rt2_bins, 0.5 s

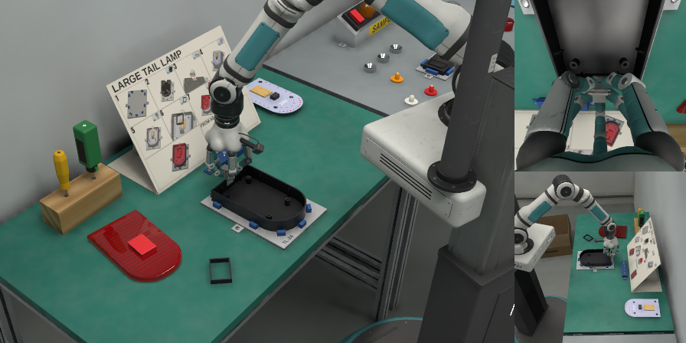R 485 348 64, 3 -1 -100, 59 80 1, 23, tips 0 -19 146, 17 -7 146, 9 13 146, -14 19 147, -18 -5 146. Base. Camera -697 1049 1140, 65 -44 -62, -55 -84 2

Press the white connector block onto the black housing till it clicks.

0 128 128 121 127 127 128 242 128 127 128 128 128 128 128 128 128 128 128 127 128 128 128 128 128 128
